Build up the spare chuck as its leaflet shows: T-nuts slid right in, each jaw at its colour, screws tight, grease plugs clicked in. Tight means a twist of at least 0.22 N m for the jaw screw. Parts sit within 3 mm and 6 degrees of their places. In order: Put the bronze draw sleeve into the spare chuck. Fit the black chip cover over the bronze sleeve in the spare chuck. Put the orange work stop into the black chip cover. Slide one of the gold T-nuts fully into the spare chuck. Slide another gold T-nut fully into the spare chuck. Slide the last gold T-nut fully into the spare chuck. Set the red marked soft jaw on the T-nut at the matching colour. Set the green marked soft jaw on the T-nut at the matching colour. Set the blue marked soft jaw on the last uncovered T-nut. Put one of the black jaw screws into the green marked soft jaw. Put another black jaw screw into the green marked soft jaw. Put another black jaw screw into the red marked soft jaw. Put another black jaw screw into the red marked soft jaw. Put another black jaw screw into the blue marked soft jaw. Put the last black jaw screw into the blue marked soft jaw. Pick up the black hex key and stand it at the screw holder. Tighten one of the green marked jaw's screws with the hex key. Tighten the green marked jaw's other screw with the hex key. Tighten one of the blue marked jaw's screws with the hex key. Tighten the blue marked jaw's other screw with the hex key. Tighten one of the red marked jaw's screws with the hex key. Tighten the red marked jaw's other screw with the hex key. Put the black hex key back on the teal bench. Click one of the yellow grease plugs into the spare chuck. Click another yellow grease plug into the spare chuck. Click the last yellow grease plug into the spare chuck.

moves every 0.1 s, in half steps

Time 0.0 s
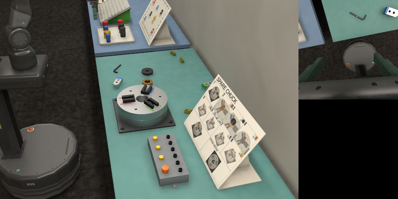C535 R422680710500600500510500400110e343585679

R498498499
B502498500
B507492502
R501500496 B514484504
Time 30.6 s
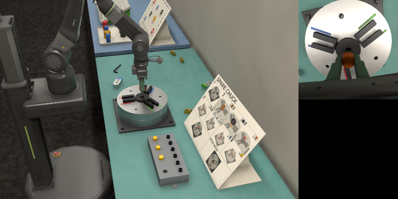C535 R491724587500600500510500400027e436593604

R500518500
R500522500
R500522500
R497526501
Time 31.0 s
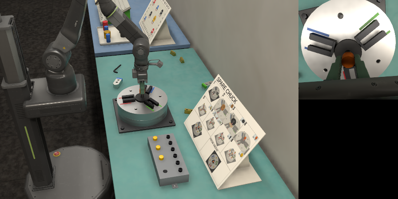C535 R491730587500600500510500400027e440595604

R497532501
R497528501
R498518499
R498506499
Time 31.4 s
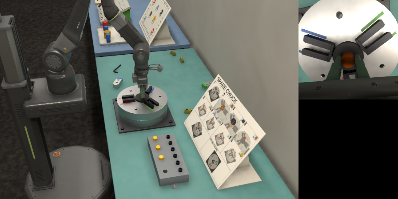C535 R491735587500600500510500401027e445598604

hold
hold
R497500501500500500511
hold
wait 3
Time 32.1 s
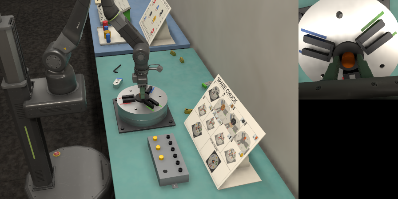C535 R491735587500600500510500400038e445598604

hold
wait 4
R498490499
R498476499
R504462501500496500500
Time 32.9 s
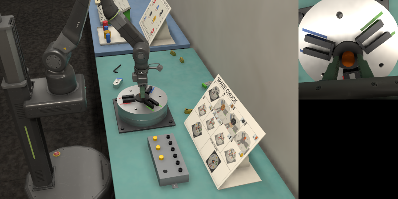C535 R491733587500600500510500401038e443597604

R516452501497490501500
R541466503493476502524
R570494504489458503500
R596516504487444506500
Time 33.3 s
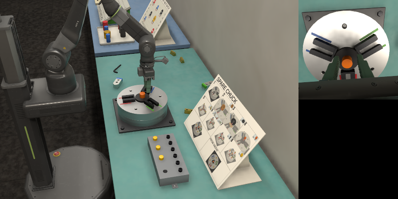C535 R500727587499600496528496404038e444597606

R609524502486438510500
R614524504484434511500
R614524504484432511500
R614524504487432515500
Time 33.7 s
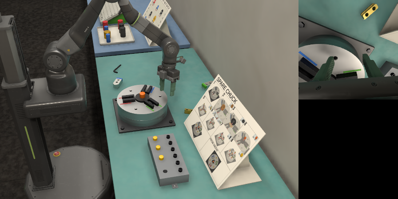C535 R525732588495598483571491430062e462611610

R614524504486434516500
R606528503489440515500
R589530504491450514500
R561532501492464510500
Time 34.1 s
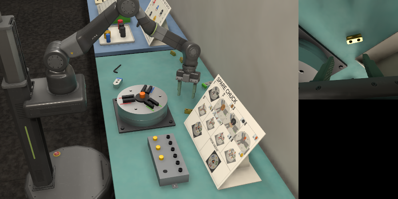C535 R548739588492596473595498468062e477629614

R529532501494482504500
R508524501498494499500
R500510500
hold
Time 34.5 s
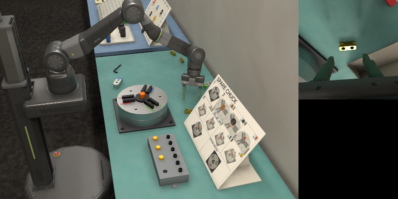C535 R552744589493595470597500476062e481635615

R498498499500500500500
hold
hold
R498510499
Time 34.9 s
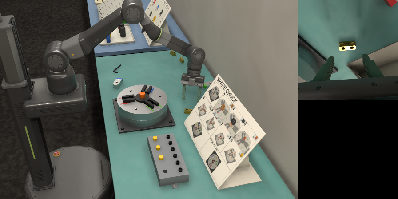C535 R552744588493595470597500476062e481636615

R498524499
R497538497
R495546496
R494544492
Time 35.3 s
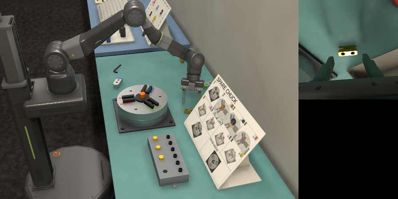C535 R552752588493595470597500476062e483640614

R495538490
R496528492
R497518495
R497508497
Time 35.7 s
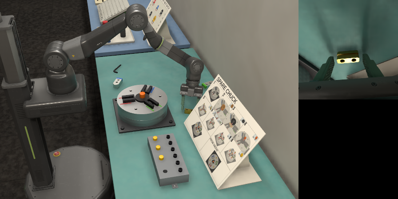C535 R551758586493595470597500476062e485644614

hold
hold
R499498502500500500472
hold
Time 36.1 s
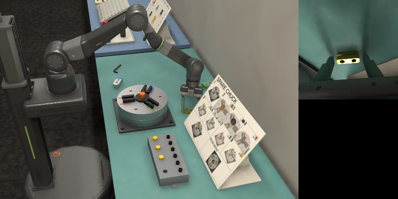C535 R551759586493595470597500476062e485644613

hold
hold
hold
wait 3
R496480501
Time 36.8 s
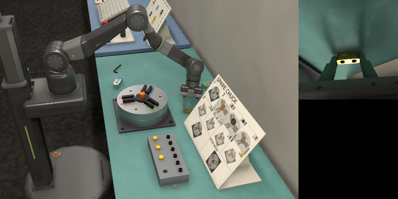C535 R551759586493595470597500476048e485644613

R492464506
R475464523
R462478540
R468506532
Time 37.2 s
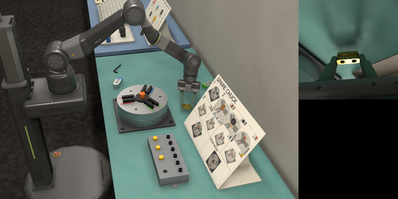C535 R547753590493595470597500476048e481637616

R484530516
R494532504
R497518501
hold
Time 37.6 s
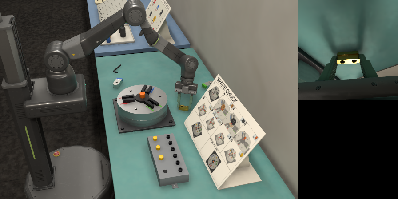C535 R545758593493595470597500476048e482639617

hold
R500498500
hold
R498498499500500500514
hold
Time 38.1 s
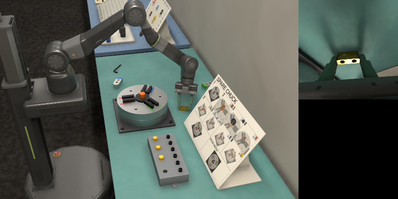C535 R545759592493595470597500476048e483640617

hold
hold
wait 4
R499498502
R499488504
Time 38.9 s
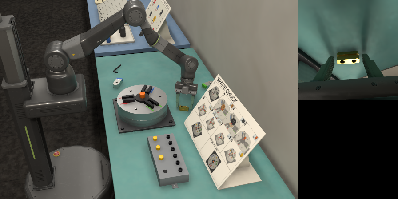C535 R545758593493595470597500476062e483640617

R499474508
R499456508
R499444508
R498450506
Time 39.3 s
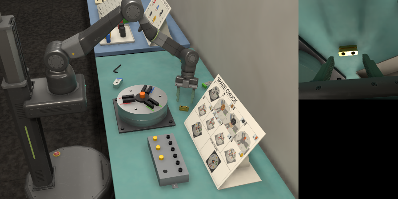C535 R545749594493595470597500476062e480635618

R499464502
R500482500
hold
hold
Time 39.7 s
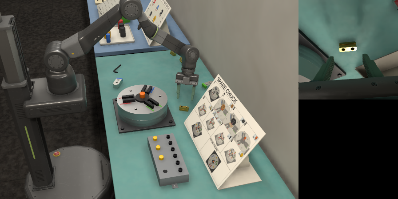C535 R545746594493595470597500476062e478632618

B500501500
B500508500
B500521500
B501536500
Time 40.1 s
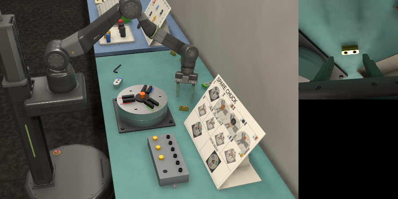C535 R544746599493595470597500476062e477632622

B501548501
B501556501
B501558501
B501557500
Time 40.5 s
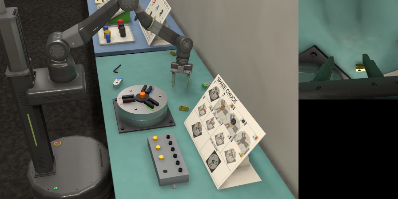C535 R540746624493595470597500476062e473632645

B501551500
B501541500
B500528501
B500513501
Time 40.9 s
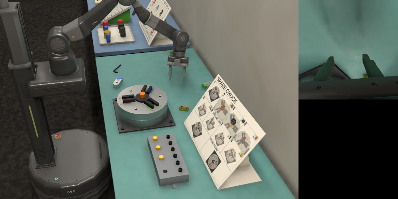C535 R537746641493595470597500476062e470632663

hold
hold
hold
hold
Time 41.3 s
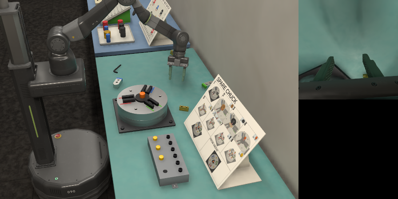C535 R537746640493595470597500476062e470632663

hold
hold
R499498489501510496464
R502498473503524492500
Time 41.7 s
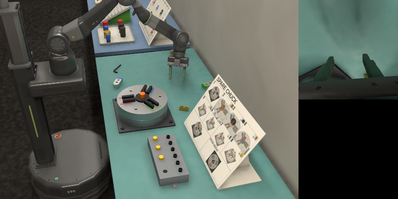C535 R537746638493595471596498471062e470632663

R506496451507544485500
R509496434509560480500
R512494420511572478500
R513494416511578478500
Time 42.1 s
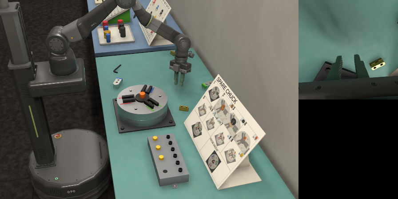C535 R540745623495598480571490431026e470632653

R512494413513580481500
R511494415513580485500
R511494415513582487500
R512496418512580489500
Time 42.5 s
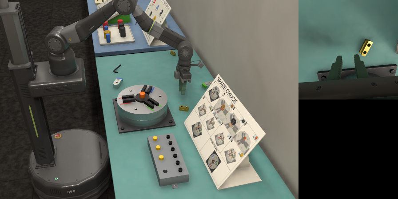C535 R543744605498600492517492402026e471634639

R510500423513574492500
R509506434513564494500
R505518460508540496500
R501528484503518499500
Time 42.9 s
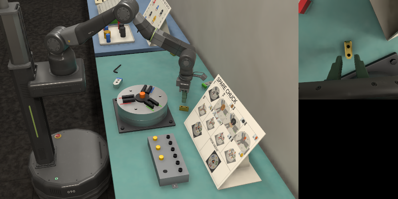C535 R545747593500600500478500403026e473640628

R499520497
hold
hold
hold
